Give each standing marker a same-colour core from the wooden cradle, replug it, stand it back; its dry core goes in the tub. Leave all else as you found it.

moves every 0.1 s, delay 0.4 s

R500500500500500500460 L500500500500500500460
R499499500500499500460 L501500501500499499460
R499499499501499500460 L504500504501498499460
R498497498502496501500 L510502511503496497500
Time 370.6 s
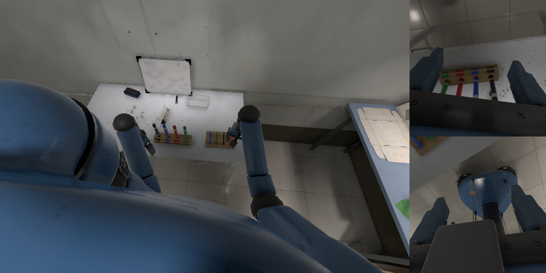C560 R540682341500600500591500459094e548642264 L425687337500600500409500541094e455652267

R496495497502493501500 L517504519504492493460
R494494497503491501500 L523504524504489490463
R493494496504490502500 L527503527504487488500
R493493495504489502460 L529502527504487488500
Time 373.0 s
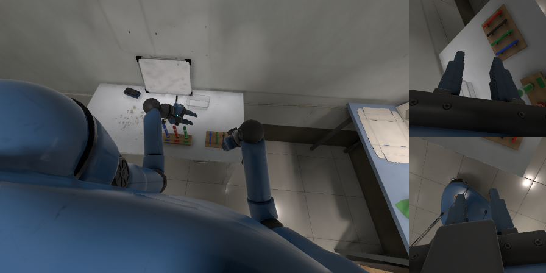C560 R525664330483594528590504544035e548649246 L489678377576563517454570446039e452650288

R498498499501498500500 L521486506487494488500
L520486506487494488500
L519486506487494488500
L518486505488495489500
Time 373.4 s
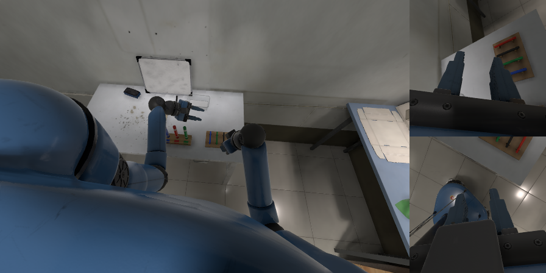C560 R523662328480593531584500554035e548649244 L498673380584553516471567431039e453649290

L516488504488496490500
L511490503491497492500
L506494501495499495500
L503497501498500498500
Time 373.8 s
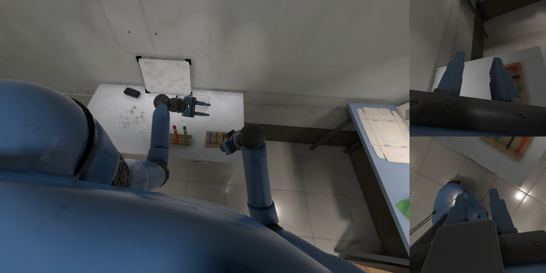C560 R522661328480593531584500555035e548650244 L507667382591540514489554417039e454648294

hold
hold
hold
B502501502
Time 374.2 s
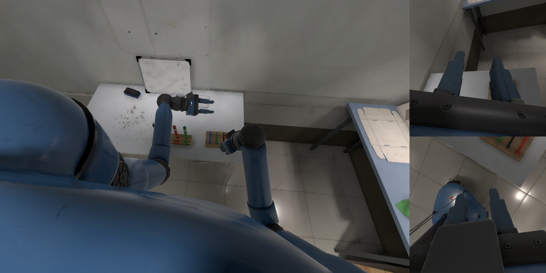C560 R522661328480593531584500555035e548650244 L511663383594532513497545411039e455647296

B505502506
B511504513
B517507519
B522510524
B525511529
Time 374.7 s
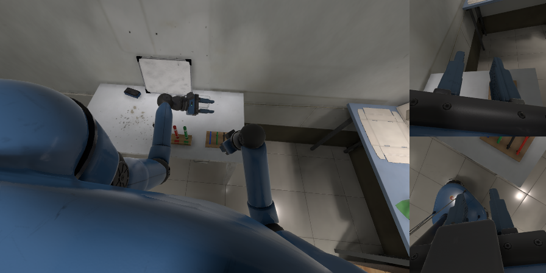C560 R522661328480593531584500555035e548650244 L511663384594532513497545411039e455647297

B528512534
B531514537
B534515539
B534515540
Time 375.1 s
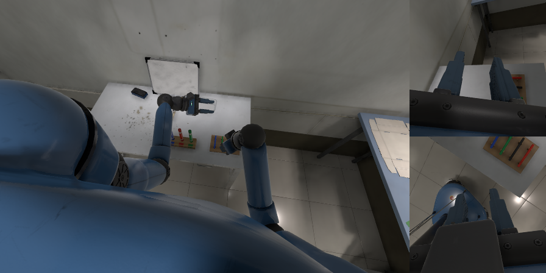C560 R522661328480593531584500555035e548650244 L511663384594532513497545411039e455647296

B534516541
B534516541
B533515539
L499500499 B531513536
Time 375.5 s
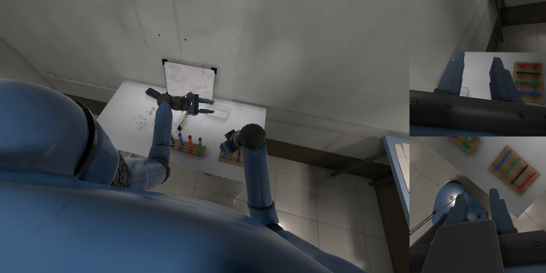C560 R522661328480593531584500555035e548650241 L511663384594532513497545411039e456647295

R500499498 B528512532
B524510528
B519508523
B514506518
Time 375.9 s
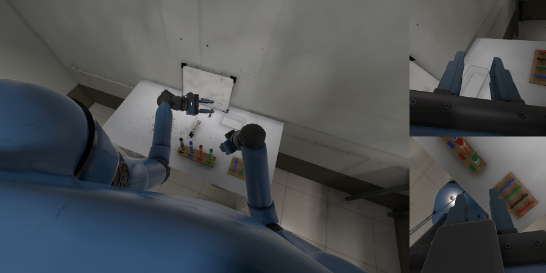C561 R522661328480593531584500555035e548649243 L511663383594532513497545411039e455647295

B509504511
B505502505
hold
hold
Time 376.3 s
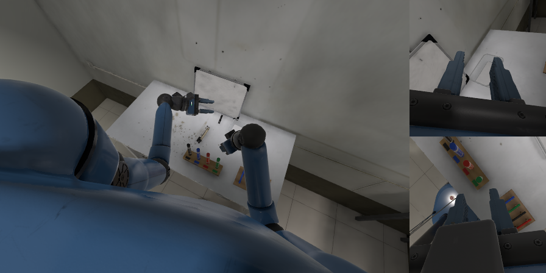C561 R522661327480593531584500555035e548649243 L511664383594532513497545411039e455647295

hold
hold
hold
hold
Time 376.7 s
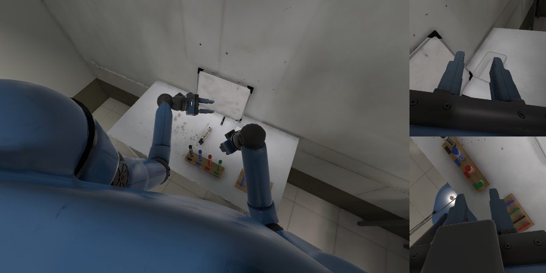C560 R523661328480593531584500555035e548649244 L511663383594532513497545411039e455647296

R500502500 L500503500
R500508499e500508500 L500507499e500508500
R500514499e500516501 L500513499e500516500
R500520500e500520500 L500520500e500520500
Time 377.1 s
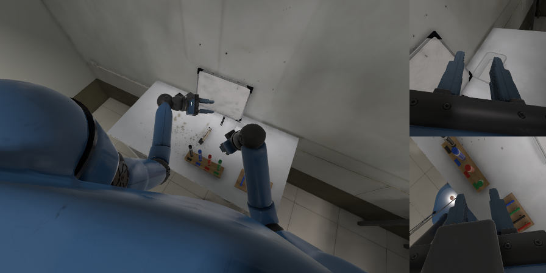C560 R523661328480593531584500555035e548650244 L511663383594532513497545411039e455647296

R500524501e500520498 L500525501e500520500
R500524500e501521498 L500524501e500520500
R500521500e500521499 L500520500e500521500
R500521499e500521500 L500520499e500521500
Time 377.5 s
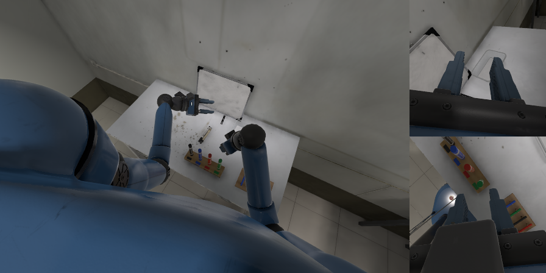C560 R522662328480593531584500555035e548649244 L511664383594532513497545411039e455646296

R500520499e500521500 L500521499e500521500
R500520499e500521500 L500520500e500521500
R500519500e500520501 L500519500e500521500
R500521500e500520500 L500521500e500520500
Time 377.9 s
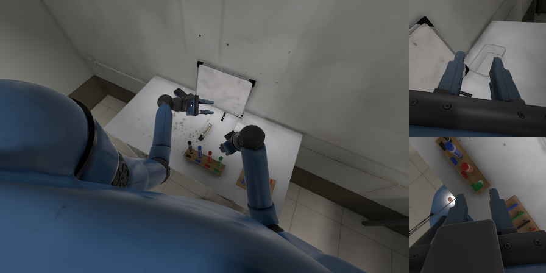C560 R522663328480593531584500555035e549650243 L511665383594532513497545411039e455647296

R500520500e500520500 L500520500e500520500
R500519500e500520501 L500519500e500520500
R500518500e500520501 L500518500e500520500
R500519500e500520500 L500519499e500520500
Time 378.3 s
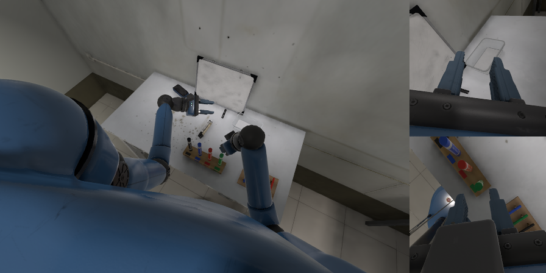C560 R522663328480593531584500555035e548649243 L511665383594532513497545411039e455646296

R500517500e500520501 L500517500e500520500
R500512500e499518503 L500512500e500518500
hold
hold
